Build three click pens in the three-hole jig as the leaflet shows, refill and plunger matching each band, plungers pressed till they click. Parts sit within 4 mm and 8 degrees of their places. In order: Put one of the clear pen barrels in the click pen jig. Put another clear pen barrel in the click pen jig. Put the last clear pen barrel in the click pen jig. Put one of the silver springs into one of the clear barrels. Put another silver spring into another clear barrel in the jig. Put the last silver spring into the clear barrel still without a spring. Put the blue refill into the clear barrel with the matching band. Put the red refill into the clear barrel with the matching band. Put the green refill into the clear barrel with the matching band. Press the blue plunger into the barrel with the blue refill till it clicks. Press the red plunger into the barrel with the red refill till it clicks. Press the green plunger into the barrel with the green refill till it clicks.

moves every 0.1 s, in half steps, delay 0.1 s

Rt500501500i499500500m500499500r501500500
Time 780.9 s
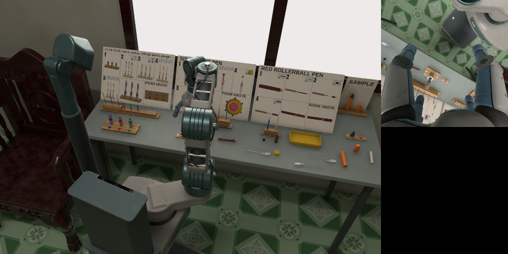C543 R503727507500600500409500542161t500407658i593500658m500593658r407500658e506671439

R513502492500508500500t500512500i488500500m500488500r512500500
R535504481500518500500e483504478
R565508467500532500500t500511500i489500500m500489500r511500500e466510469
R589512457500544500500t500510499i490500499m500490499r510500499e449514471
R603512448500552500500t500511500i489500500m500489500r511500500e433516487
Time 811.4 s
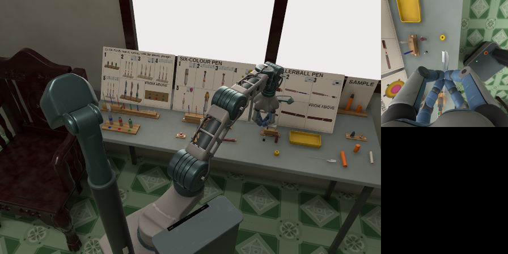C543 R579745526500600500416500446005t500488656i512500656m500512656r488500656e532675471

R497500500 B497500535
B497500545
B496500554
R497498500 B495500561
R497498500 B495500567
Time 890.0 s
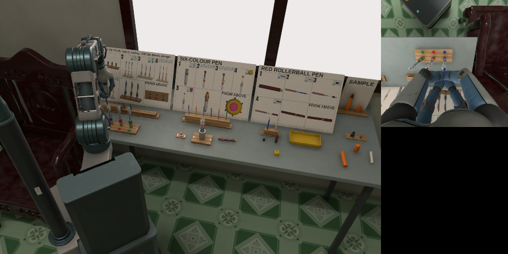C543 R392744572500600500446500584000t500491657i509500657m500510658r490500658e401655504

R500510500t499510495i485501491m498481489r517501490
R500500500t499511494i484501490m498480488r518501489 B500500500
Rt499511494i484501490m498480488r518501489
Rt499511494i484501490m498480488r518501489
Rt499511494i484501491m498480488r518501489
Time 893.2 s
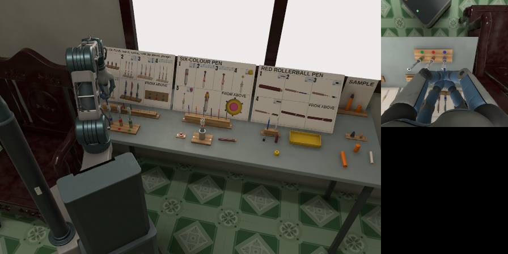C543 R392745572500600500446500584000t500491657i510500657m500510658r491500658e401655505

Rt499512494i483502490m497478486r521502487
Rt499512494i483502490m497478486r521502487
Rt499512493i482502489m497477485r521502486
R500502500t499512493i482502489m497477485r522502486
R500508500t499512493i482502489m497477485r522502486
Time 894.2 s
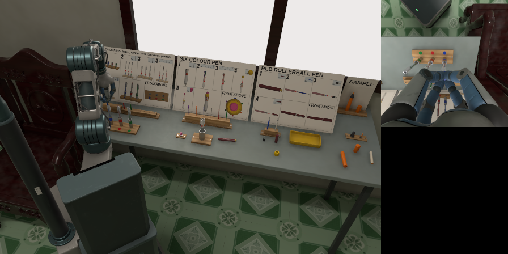C543 R392750572500600500446500584000t500491657i509500657m500510658r491500657e401656507

R500522500t499513492i480502488m497476484r523502485
R500518500t499513492i480502487m497475483r524502484
R500512500t499513492i480502487m497475483r523502484
R500506500t499513493i480502487m497475484r523502485
Rt499513493i480502488m497475484r523502485
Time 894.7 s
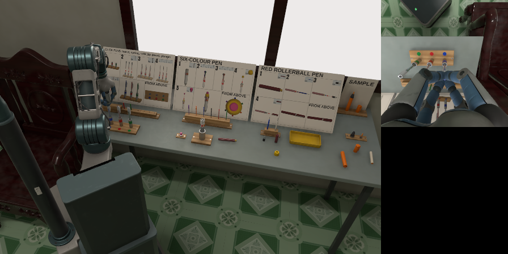C543 R392756572500600500446500584000t500491657i509500657m500510658r491500657e401657509

R500504500t499513493i480502488m497475484r523502485
Rt499514493i480502488m497475484r523502485
R498504499500502500500t499514492i480502487m497475483r523502485
Rt499514492i480502487m497475483r523502485
R500504500500500500500t499513492i480502487m497475483r523502485
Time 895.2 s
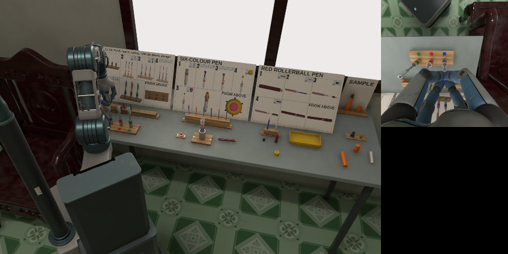C543 R392756572500600500446500584000t500491657i509500657m500510658r491500657e401657509

Rt499513492i480502487m497475483r523502485
Rt499513492i480502487m497475483r523502485
R501500498t499513493i480502488m497475484r523502485
R501498498500502500500t499513493i480502488m497475484r523502485
R500498500500510500500t499513493i480502488m497475484r523502485
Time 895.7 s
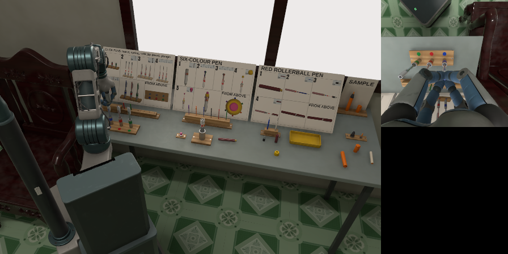C543 R392756572500600500446500584000t500491657i509500657m500510658r491500657e401657509

R499498502500520500500t499514492i480502487m497475483r523502485
R499498502500526500500t499514492i480502487m497475483r523502485
R500500500500524500500t499510494i485501491m497481488r518501489
R501502498500516500500t500503499i495501498m499493497r506501497
Rt500499500i501500500m500501500r499500500
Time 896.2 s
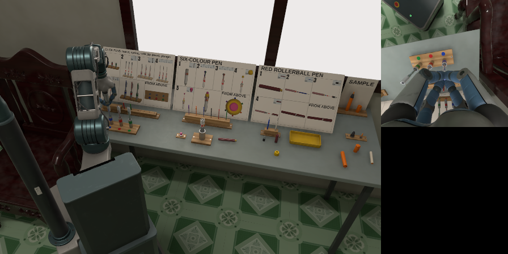C543 R392755572500600500461500592000t500491657i509500657m500510658r491500657e400657509

Rt500497500i503500500m500503500r497500500
R499496502t500495499i505500499m500505499r495500499
R500480503t500492499i507500499m500506499r493500499
R504466508500498500500t500494500i505500500
R516474536500492500500m500503500r497500500
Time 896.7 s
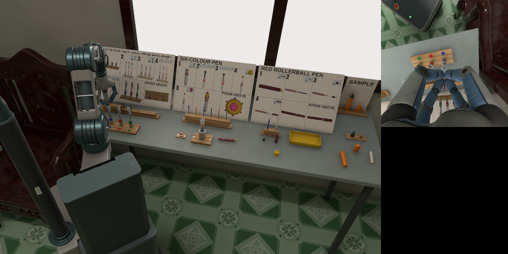C543 R392753572500600500464500593013t500484657i515500657m500516657r484500657e400656508

R530494568500486500500m500501500
R537516583500484500500
R537530580500484500500t500501500
R534546573500484500500
R529560567503486500500
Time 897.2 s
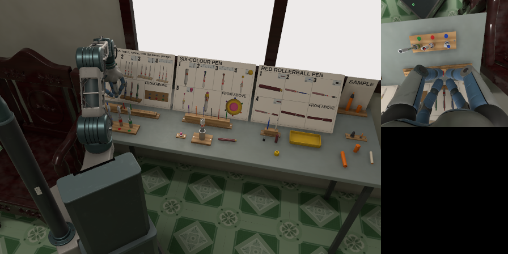C543 R401755590500600499452501588016t500483657i517500657m500517657r483500657e404664521

R521572549503490500500
R512578531503494500500
R507574515
R501562506t500504500i495500500m500495500r504500500
R500542500
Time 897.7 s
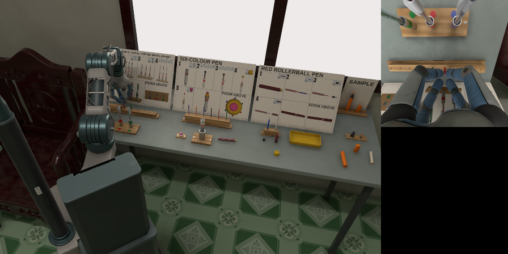C543 R405774600500600500446500584015t500483657i517500657m500517657r483500657e407677534

R498524499t500504500r504500500
R500510500t500504500i495500500m500495500r504500500
Rt500504500i495500500m500495500r504500500
Rt500505500i495500500m500495500r504500500
Rt500506500i494500500m500494500r505500500
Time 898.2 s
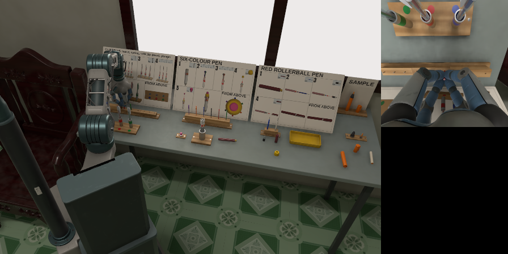C543 R405778600500600500447500584004t500489658i511500658m500512658r488500658e407680536

Rt500503498i495500497m500495497r504500498
Rt500508495i487500492m500486492r512500493
Rt500513491i479500486m500478485r520500487
Rt500515490i477500485m500476484r522500485
R500498500t500514491i478500486
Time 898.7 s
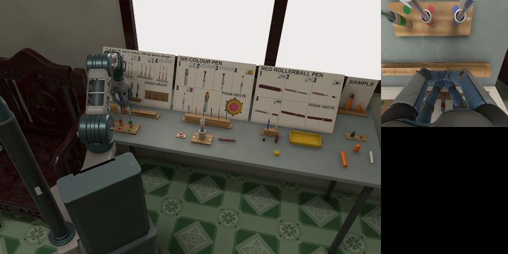C543 R405778600500600500447500585000t500491657i509500657m500510658r490500657e407680536

R500488500i479500486r521500486
R500472500
R500444500
R500422500
R501406496
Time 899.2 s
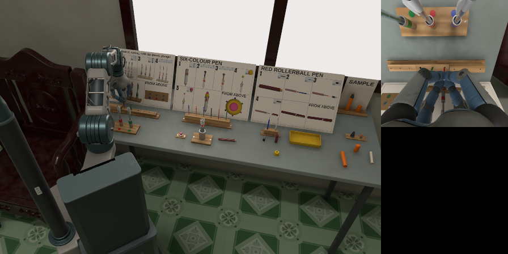C543 R405770600500600501447499585000t500491657i508500657m500509658r490500657e407677534

R501400488
R501404471
R500412451
R502432428
R503454412
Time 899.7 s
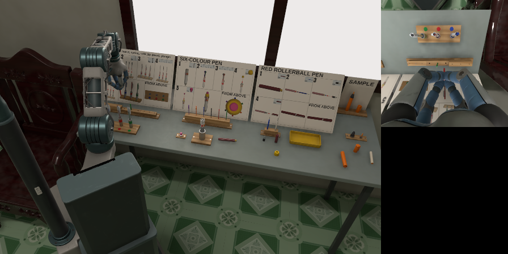C543 R405745592500600501447499584000t500491657i508500657m500509658r490500657e407665523

R504476407
R504490415
R503500436
R502502460
R501502481
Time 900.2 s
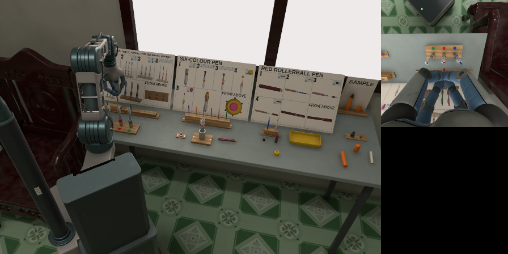C543 R406740571500600502447499584000t500491657i508500657m500509658r490500657e407654503

hold
hold
hold
R498502499
R500506497t500513493i480500487m499477485r522500486
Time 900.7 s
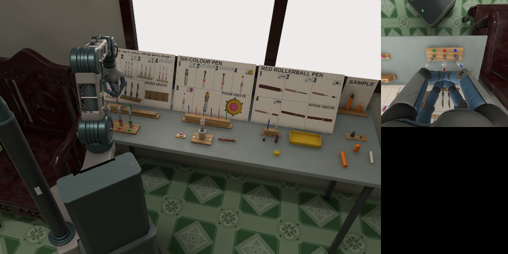C543 R406740570500600501447500585000t500491657i508500657m500509658r490500657e407653501

R500510497
R500510497
R497510498
R497510498
R498510499m499477484
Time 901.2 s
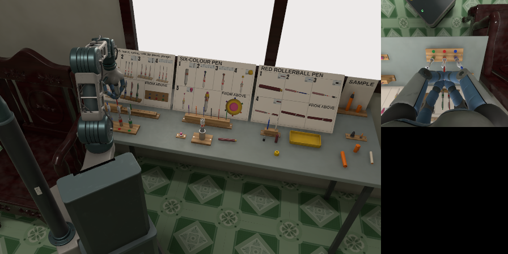C543 R406743569500600501447500585000t500491657i508500657m500509658r490500657e407653501

R501508498
R500508500m499477484
R500510500m499477485
R500510500m499477485
R500510500m499477485
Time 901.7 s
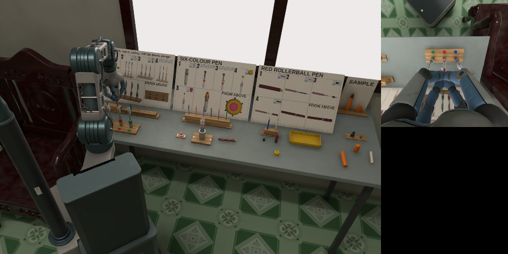C543 R405746569500600501447500585000t500491657i508500657m500509657r490500657e407653502

R498510499m499477485
R498510499m499477485
R500506500m499477485
Rm498477485
Rm498477485
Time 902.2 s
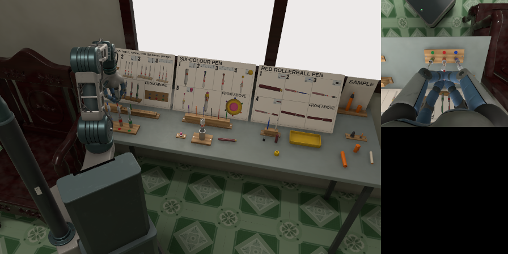C543 R405748569500600500447500584000t500491657i508500657m500509657r490500657e407654502

Rm498477485
Rm498477485
R500504500m498477485
R500514500m498477485
R500522500m498477485
R500526500m498477485
R501528498m498477485
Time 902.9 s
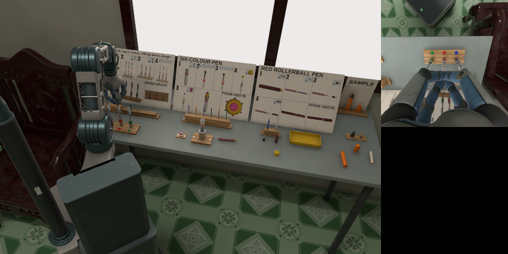C543 R405751569500600500447500585000t500491657i508500657m500509657r490500657e407654504

R500524500m498477485
R500518500m498477485
R500510500m498477485
R498506499m498477485
Rm498477485
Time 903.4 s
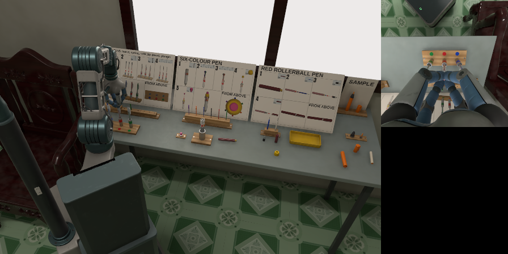C543 R406756569500600501447500585000t500491657i508500657m500509657r490500657e407655506

R500504500m498477485
Rm498477485
Rm498477485
Rt500507496i490500494m499488493r512500493
R500502500t500501500i501500500m500501500r501500500
Rt500498500i502500500m500502500r498500500
R500500500t500496500i504500500m500504500r496500500
R500488500t500493500i507500500m500506500r493500500
R502470501t500493500i507500500m500506499r493500500
R507468522t500496500i505500500m500504500r497500500
